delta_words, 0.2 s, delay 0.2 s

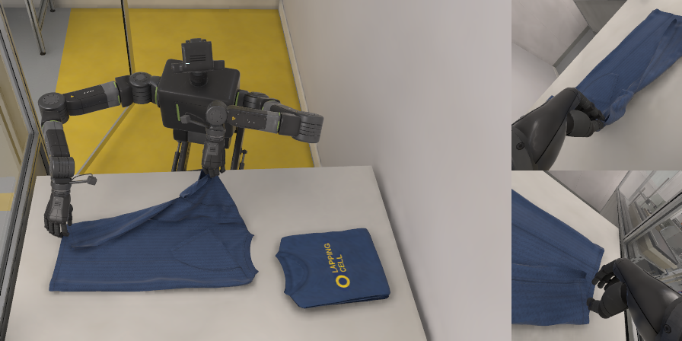R -521 1598 1066, 0 100 0, -10 0 -99, 28, tips 15 26 124, 21 68 125, 4 69 125, -13 69 122, -28 71 109. L -51 1450 1227, 1 99 17, 7 -17 98, 0, tips 13 -41 125, 22 -50 126, 1 -50 126, -13 -47 122, -28 -49 109. Base. Camera 2465, 6 76 65, 100 -8 0

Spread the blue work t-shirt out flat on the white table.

R right 21 down 1 near 40 ccw 6 open 1t500500500i500499500m500500500r500500500l500500500 L away 1 open 1t506464481i497520490m503511494r500500500l500500500 B500500500
